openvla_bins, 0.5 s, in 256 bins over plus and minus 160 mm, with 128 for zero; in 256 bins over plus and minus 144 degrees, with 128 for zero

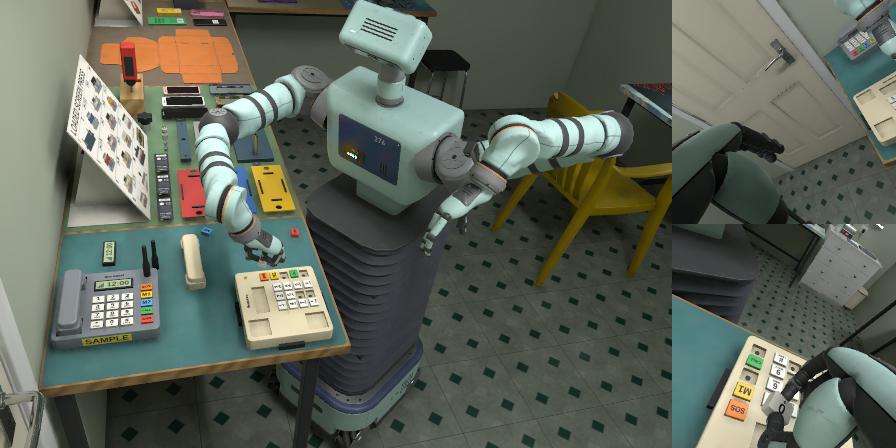R -157 85 1227, -25 62 74, 96 23 14, 7, tips 15 25 91, 15 51 92, 6 38 53. L 193 26 1015, -11 79 61, 77 -31 55, 81, tips 13 10 103, 18 -89 104, 3 -90 105. Base. Camera 933, 11 -78 -61

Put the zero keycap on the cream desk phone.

128 129 127 128 128 128 0 128 128 128 128 128 128 128 128 128 128 129 128 128 128 128 255 128 128 128 128 128 128 128 128 128 121 118 132
